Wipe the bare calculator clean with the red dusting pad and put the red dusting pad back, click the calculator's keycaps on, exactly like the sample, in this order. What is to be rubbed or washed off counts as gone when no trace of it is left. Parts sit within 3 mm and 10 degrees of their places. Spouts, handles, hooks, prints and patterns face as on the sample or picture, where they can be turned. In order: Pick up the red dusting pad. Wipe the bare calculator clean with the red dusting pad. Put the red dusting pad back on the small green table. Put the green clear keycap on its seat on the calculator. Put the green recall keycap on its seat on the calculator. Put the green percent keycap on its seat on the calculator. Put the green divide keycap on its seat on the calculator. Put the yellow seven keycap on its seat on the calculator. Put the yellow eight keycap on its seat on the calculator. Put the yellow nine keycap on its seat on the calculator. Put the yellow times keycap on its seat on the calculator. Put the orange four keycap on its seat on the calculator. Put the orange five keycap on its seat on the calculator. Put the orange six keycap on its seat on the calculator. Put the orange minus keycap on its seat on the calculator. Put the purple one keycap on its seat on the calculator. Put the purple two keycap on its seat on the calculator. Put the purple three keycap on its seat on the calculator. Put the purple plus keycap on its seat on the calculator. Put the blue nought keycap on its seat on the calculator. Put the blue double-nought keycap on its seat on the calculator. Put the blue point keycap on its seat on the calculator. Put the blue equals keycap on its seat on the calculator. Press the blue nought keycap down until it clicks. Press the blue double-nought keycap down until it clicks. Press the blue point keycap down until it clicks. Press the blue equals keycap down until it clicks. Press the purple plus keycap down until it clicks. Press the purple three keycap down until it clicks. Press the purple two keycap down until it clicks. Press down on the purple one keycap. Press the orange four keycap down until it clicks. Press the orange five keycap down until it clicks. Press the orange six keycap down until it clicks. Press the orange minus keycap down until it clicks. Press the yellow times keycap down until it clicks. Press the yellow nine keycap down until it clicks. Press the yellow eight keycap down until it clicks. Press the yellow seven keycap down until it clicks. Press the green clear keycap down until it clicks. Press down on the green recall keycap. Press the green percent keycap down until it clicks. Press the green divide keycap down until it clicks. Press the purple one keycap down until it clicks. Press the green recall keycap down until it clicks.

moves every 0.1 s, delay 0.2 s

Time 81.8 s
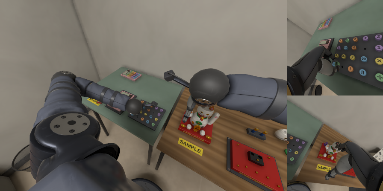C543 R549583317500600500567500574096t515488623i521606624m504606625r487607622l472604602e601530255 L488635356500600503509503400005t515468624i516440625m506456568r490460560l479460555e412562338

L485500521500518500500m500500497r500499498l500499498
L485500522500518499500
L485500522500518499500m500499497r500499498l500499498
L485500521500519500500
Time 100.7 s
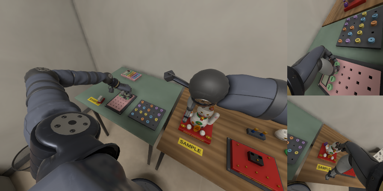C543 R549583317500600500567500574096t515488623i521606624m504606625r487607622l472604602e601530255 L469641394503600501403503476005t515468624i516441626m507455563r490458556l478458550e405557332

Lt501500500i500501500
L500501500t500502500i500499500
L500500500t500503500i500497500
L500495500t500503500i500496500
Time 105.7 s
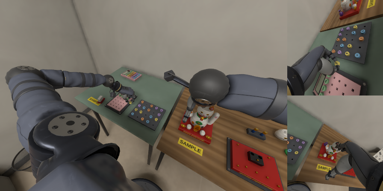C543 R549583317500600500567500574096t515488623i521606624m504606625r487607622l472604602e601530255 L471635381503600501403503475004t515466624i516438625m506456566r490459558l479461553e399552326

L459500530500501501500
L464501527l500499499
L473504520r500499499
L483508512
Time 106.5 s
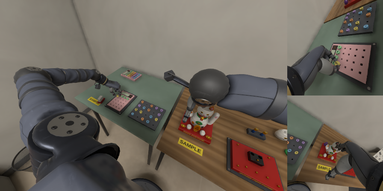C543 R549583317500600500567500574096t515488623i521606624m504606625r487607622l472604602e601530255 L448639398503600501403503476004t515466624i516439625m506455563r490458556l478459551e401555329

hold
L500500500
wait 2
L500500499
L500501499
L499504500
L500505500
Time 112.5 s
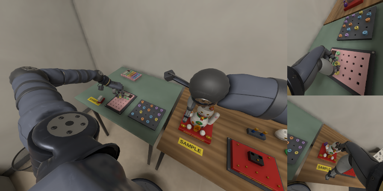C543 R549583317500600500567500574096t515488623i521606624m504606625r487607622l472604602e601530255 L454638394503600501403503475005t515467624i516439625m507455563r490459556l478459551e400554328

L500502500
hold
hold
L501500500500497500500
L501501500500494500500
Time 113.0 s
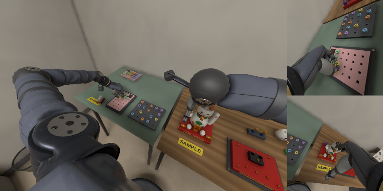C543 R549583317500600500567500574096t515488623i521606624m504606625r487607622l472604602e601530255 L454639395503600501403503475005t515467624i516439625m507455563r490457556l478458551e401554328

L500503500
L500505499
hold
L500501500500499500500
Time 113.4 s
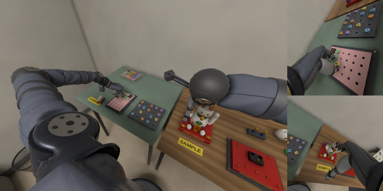C543 R549583317500600500567500574096t515488623i521606624m504606625r487607622l472604602e601530255 L454640395502600501405503470005t515467624i516439625m507455563r490457556l478458551e401554328

hold
hold
L500501500t501490497i501509497
L500502500t500497499i500503499
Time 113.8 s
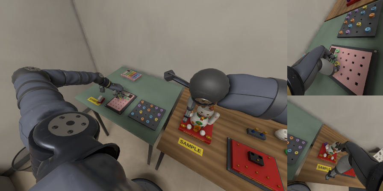C543 R549583317500600500567500574096t515488623i521606624m504606625r487607622l472604602e601530255 L454641395503600501405503469005t515467624i516439625m507455563r490457556l478458551e401554328

Lt500501500i500499500
L500499500t500502500i500498500
L500495500t500503500i500497500
L501491499500498500500
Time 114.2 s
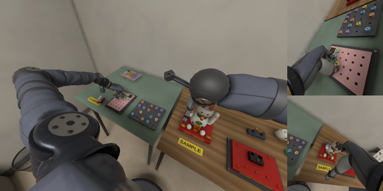C543 R549583317500600500567500574096t515488623i521606624m504606625r487607622l472604602e601530255 L454642395502600501405503469007t515468624i516438625m507455563r490457556l478458551e401554328

L506490494500488500500i500499500m500500501
L512490490500477500500t500501500i500499500m500501505r500501502l500500503
L515493488500478500500t500502500m500502507r500502506l501502505
L515497488500484500500i499499500m500502508r500502505l501503506
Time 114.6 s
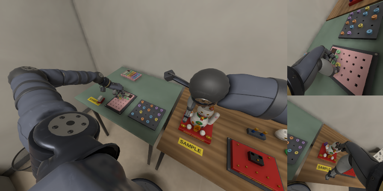C543 R549583317500600500567500574096t515488623i521606624m504606625r487607622l472604602e601530255 L456638393502600501410502457010t515471624i516436625m507455563r490457556l478458551e398551324

L515499488500487500500i499499500m500502504r500502504l500501503
L516500489500488500500m499500502r500502503l500500502
L515500488500488500500m499500502r500501503l500500502
L516500487500487500500m499498503l501501503
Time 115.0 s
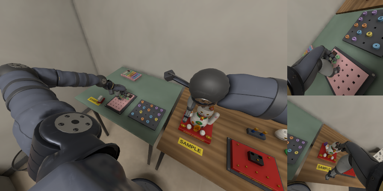C543 R549583317500600500567500574096t515488623i521606624m504606625r487607622l472604602e601530255 L462637388502600502423502437011t515472624i515434625m507458571r490460562l478460557e397547323

L517500486500486500500m500500502r500500502
L518500486500486499500m500499502
L518499487500486499500r500499501
L519499486500485500500r500499501
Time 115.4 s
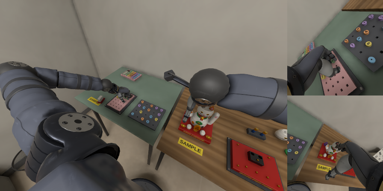C543 R549583317500600500567500574096t515488623i521606624m504606625r487607622l472604602e601530255 L470637382501600502436502423012t515473624i515434625m506457573r490461565l479461559e397548324

L527500479500478501500
L536500473500471500500
L539499472500468500500
L536500473500468500500
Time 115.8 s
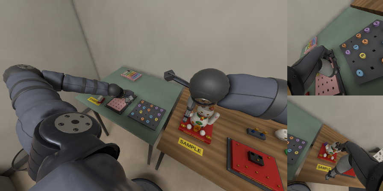C543 R549583317500600500567500574096t515488623i521606624m504606625r487607622l472604602e601530255 L481637374501600502461502408012t515473624i515434625m506457574r490460566l479461560e403555330

L527504479500468500500
L517508486500469501500
L509511492500479501500
L504512496500490501500
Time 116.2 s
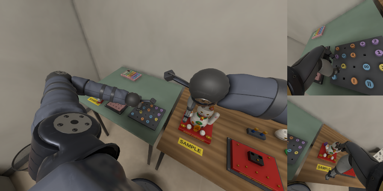C543 R549583317500600500567500574096t515488623i521606624m504606625r487607622l472604602e601530255 L494638364501600503509503400012t515473624i515434625m506457574r490460566l479461560e420570343

L500511499
L500509500499499500500
L500506500
L500502500500500500500
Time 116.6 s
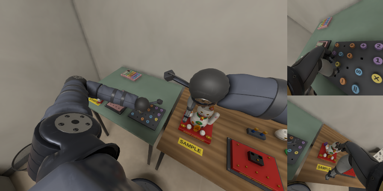C543 R549583317500600500567500574096t515488623i521606624m504606625r487607622l472604602e601530255 L496642362499600503523503403012t515473624i515434625m506457574r490460566l479461560e425574344

hold
hold
L499500500t500498500i500502500
L498500500500499500500t500497500i500504500
hold
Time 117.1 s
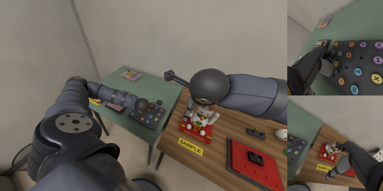C543 R549583317500600500567500574096t515488623i521606624m504606625r487607622l472604602e601530255 L496643362499600503524503403012t515473624i515434625m506457574r490460566l479461560e425574344

Lt500497500i500504500
Li500504500
L500499500t500497500i500504500
L500495500t500501500i500501500
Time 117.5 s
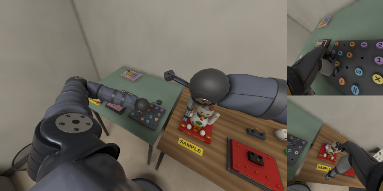C543 R549583317500600500567500574096t515488623i521606624m504606625r487607622l472604602e601530255 L495644362499600503524503403007t515469624i515438625m506457574r490460566l479461560e424574344

L500491500t501495499i501505498m500500499r500500499l500500499
L500488500t501490497i502510496m500500497r500500497l500500497
L500486500500501500500t501486496i502513496l501500497
L497486503500508500500i502511496m500500497r500500497
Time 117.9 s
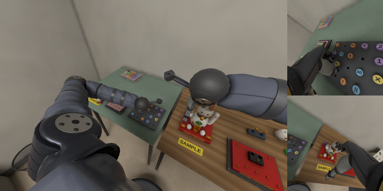C543 R549583317500600500567500574096t515488623i521606624m504606625r487607622l472604602e601530255 L495640362500600503524503403006t515469624i516440625m506456573r490460565l479461559e424573344

L492488506500515500500m500500497r500500497l501499497
L487493509500518500500i502512496m500500497
L484498512500518500500t502487496m500500497r500500497
L483500513500518500500m500500497r500500497l500500498
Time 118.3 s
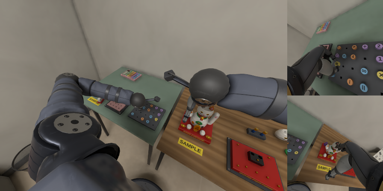C543 R549583317500600500567500574096t515488623i521606624m504606625r487607622l472604602e601530255 L492635365500600503506503400005t515468624i516441625m506456569r490460561l479460555e415566340

L484500513500518500500
L484499513500518499500m500500497r500499497l500500498
L483499513500519499500
L483500513500519500500m500500497l500499498
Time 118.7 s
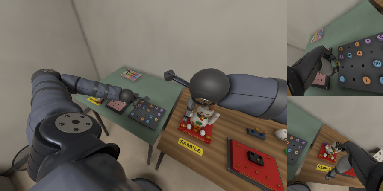C543 R549583317500600500567500574096t515488623i521606624m504606625r487607622l472604602e601530255 L485635371500600503478503402005t515468624i516440625m506456566r491460558l479460553e405557332

L484500513500518500500
L484500513500518500500m500499498r499499499
L483500513500518500500
L483500513500519499500
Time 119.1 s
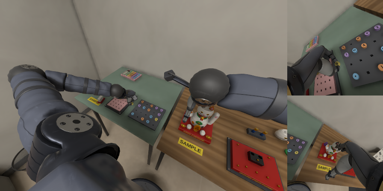C543 R549583317500600500567500574096t515488623i521606624m504606625r487607622l472604602e601530255 L477635377501600502451502413005t515468624i516440625m506456563r490459557l478459551e399550326

L484499513500519499500r500498499l500499500
L486499512500516500500
L488500510500514500500
L488500509500513500500
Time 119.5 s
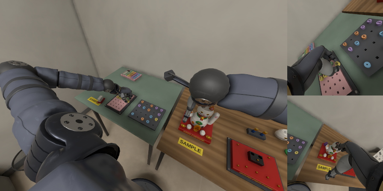C543 R549583317500600500567500574096t515488623i521606624m504606625r487607622l472604602e601530255 L470635382502600502430503429005t515468624i516440625m506455563r490457556l478458551e398546324

L488500510500513500500
L488500510500514500500
L488500509500516500500
L488499510500518500500
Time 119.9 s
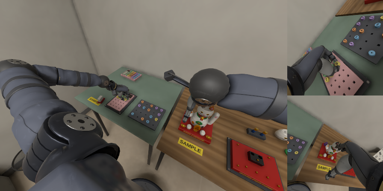C543 R549583317500600500567500574096t515488623i521606624m504606625r487607622l472604602e601530255 L465635387502600501417502444005t515468624i516440625m506455563r490457555l478458551e398546324

L490502509500519500500
L493506506501519500500
L496508504501515500500
L498509502500508500500
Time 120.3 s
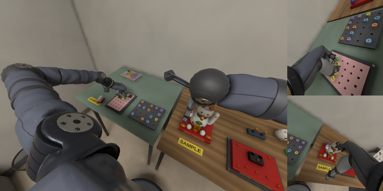C543 R549583317500600500567500574096t515488623i521606624m504606625r487607622l472604602e601530255 L460637391502600501405503469005t515468624i516440625m506455563r490457555l478458551e399551326

L499507500500503500500
hold
hold
hold
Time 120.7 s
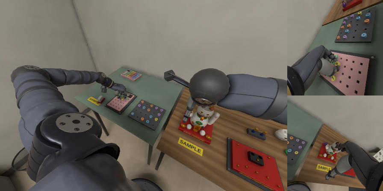C543 R549583317500600500567500574096t515488623i521606624m504606625r487607622l472604602e601530255 L459639391503600501403503476005t515468624i516440625m506455563r490457555l478458551e401553328

L501501500
L502502501
L501503501
L500504500
L500504500
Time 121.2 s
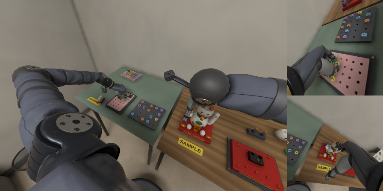C543 R549583317500600500567500574096t515488623i521606624m504606625r487607622l472604602e601530255 L460640392503600501403503476005t515468624i516440625m506455563r490457555l478458551e401553329

hold
hold
Lt503487496i501511496
Lt502490497i501509497
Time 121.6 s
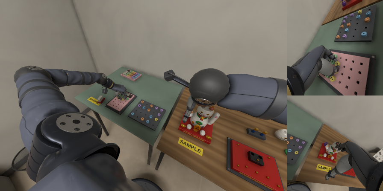C543 R549583317500600500567500574096t515488623i521606624m504606625r487607622l472604602e601530255 L460641392503600501403503476005t515468624i516440625m506455563r490457555l478458551e401554329

L500500499t500497499i500503499
L500501499t499501500i500499500
Lt499502500i500498500
Lt500503500i500497500
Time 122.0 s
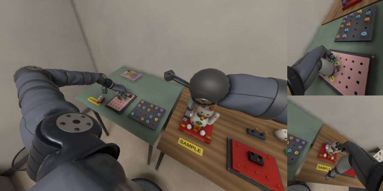C543 R549583317500600500567500574096t515488623i521606624m504606625r487607622l472604602e601530255 L460641391503600501403503476007t515469624i515439625m506455563r490457555l478458551e401554329

L500495500i500498500
L502490499i500498500m500500501
L508489495i500498500m500500502r500501502l500500503
L516490489m500501507r500502506l501502505
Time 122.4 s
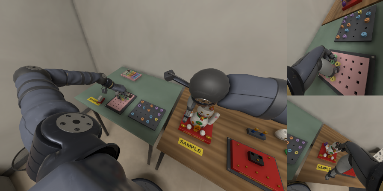C543 R549583317500600500567500574096t515488623i521606624m504606625r487607622l472604602e601530255 L460640391503600501403503476011t515472624i516436625m506455563r490457555l478458551e401553328

L527493480i500498500m500501505r500502504l501503505
L537498472m500503505r500502507l501502505
L542500470t500501501m500502504l500500503
L542500469r500501505l500500502
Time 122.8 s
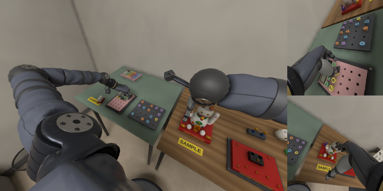C543 R549583317500600500567500574096t515488623i521606624m504606625r487607622l472604602e601530255 L471637383502600501403503476011t515472624i516434625m506457569r490459561l479461556e400552328

L542499469r500500502l500500502
L542500469i499500500m500499502
L542500470r500500501
L542500470
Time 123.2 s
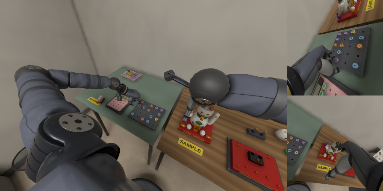C543 R549583317500600500567500574096t515488623i521606624m504606625r487607622l472604602e601530255 L490637370502600501403503476012t515473625i516434625m506458572r490460566l478461559e403555331

L541500470m500499501
L541499470500500500500
L539500472m500499501e523518516
L535501475
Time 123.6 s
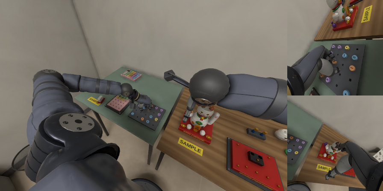C543 R549583317500600500567500574096t515488623i521606624m504606625r487607622l472604602e601530255 L509637356502600501403503476012t515473625i515433625m507457573r490460566l478461560e410563337

L526503481
L517508487
L508511494
L502511498
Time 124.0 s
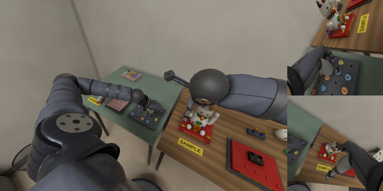C543 R549583317500600500567500574096t515488623i521606624m504606625r487607622l472604602e601530255 L521639348502600501403503476013t515473625i515433625m507457574r490460566l478461560e418570342

L500510499
L500509500
L500505500500501500500
hold
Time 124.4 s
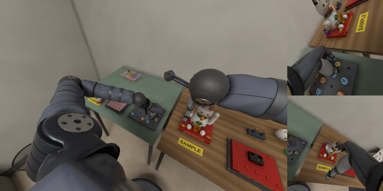C543 R549583317500600500567500574096t515488623i521606624m504606625r487607622l472604602e601530255 L521643347502600501403503476013t515473625i515433625m507457574r490460566l478461560e420572342

L500501500
hold
Lt500495500i500504500
L500501500500499500500t500494500
Li501505500
L500501500500499500500t500494499i501505500
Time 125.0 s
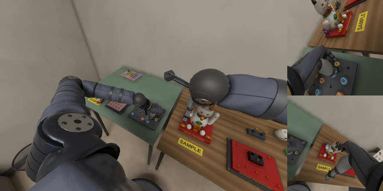C543 R549583317500600500567500574096t515488623i521606624m504606625r487607622l472604602e601530255 L521643347502600501403502476009t515471625i515436625m507457574r490460566l478461560e420572342

Lt500494499
Lt500496499i500502499
L500500500t501491497i501507497m500500498r500499498l501500499
L500496500t502486496i502512496m500500497r500500497l501500497
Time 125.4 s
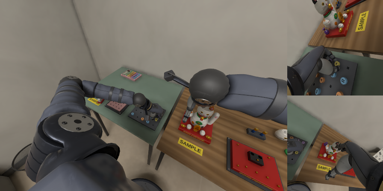C543 R549583317500600500567500574096t515488623i521606624m504606625r487607622l472604602e601530255 L521643347502600501403502475005t515468625i516438626m507457574r490460566l478461560e420572342

L500491500t501486495i502514495
L500487500m500500497r500500497
L498487501m500500497r500500497l500500498
L490487508i502513496m500500497r500500497l501500498
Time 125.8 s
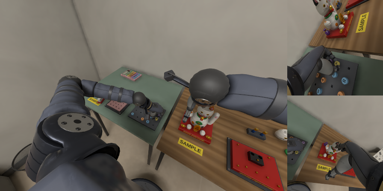C543 R549583317500600500567500574096t515488623i521606624m504606625r487607622l472604602e601530255 L521640347502600501403502476004t515466624i516439625m507456571r490460563l479461557e419571342

L480488515m500500497r500500497l501500498
L468492523m500500497r500500497l500499498
L460497529
L456500532t502487496m500500497r500499497l500500498
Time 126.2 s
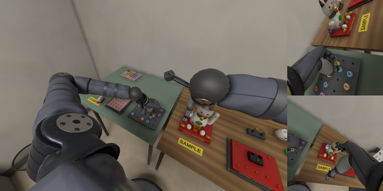C543 R549583317500600500567500574096t515488623i521606624m504606625r487607622l472604602e601530255 L513635353502600501403502476004t515466624i515439625m507456567r491460560l479460554e412564338

L456500532m500500497l500499498
L456500532
L457500532
L457500532m500499499r499499499l500499499
